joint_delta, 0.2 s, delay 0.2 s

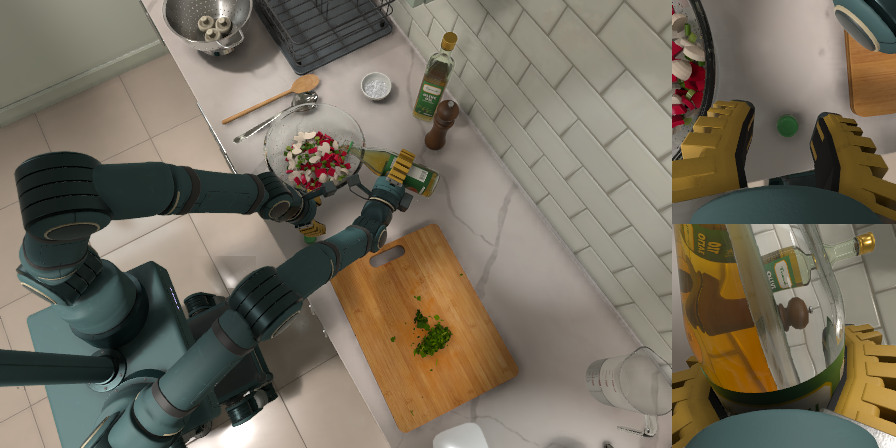R joints -24 73 -19 70 152 49 -64, 794 124 135, 79 61 -1, 9 -11 99, 61. L joints -51 37 -47 118 24 15 151, 555 93 140, 41 -7 -91, -29 -95 -6, 42. Torso joints 152. Camera 442 -224 1087, 15 28 -95, 89 -45 1

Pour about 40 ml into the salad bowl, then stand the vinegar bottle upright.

R504502507500497496515490 L499500499501500500500499
